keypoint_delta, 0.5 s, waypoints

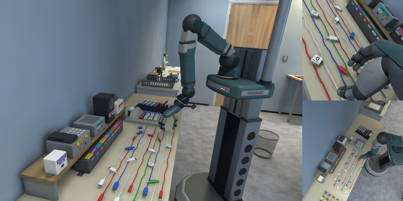R 124 496 979, 0 100 -7, -95 -2 -32, 48, tips 15 16 124, 24 78 126, 7 78 126. Base. Camera 1373, 2 32 95, 100 -5 0

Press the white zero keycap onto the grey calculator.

R505541426500500503507499485t500500501i500500500m500500500 B500500500
